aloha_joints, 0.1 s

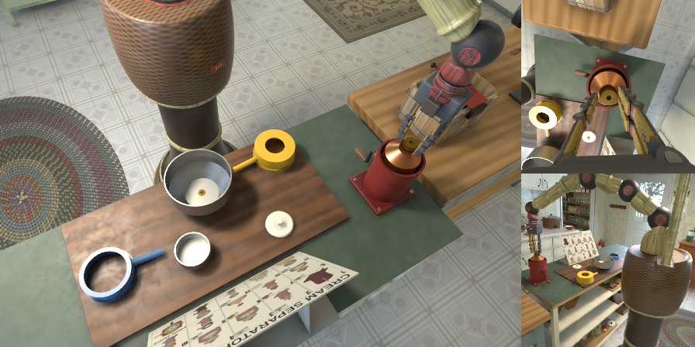R joints -5 55 12 55 0 58 101, 812 67 239, -1 0 -100, 99 -11 -1, 43. Torso joints 463. Base. Camera 847 -585 907, -32 42 -85, 76 64 3
[-0.085, 0.965, 0.216, 0.954, 0.000, 1.007, 1.769, 0.32, 0.463, 0.000, 0.000, 0.000]

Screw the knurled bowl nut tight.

[-0.084, 0.961, 0.220, 0.956, 0.000, 1.003, 1.296, 0.32, 0.463, 0.000, 0.000, 0.000]
